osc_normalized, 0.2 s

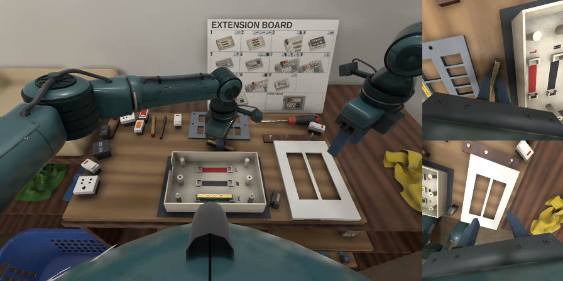R 398 -294 162, 0 -1 -100, 49 -87 1, 60. L 503 -31 33, -1 0 -100, -91 42 1, 11. Base. Head 0 49. Camera 107 0 505, 66 0 -75, 0 -100 0

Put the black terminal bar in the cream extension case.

[0.000, 0.000, 0.000, 0.000, 0.000, 0.000, -0.09, 0.000, 0.000, 0.112, 0.000, 0.000, 0.000, 1.00, 0.000, 0.000, 0.000, 0.000, 0.000]
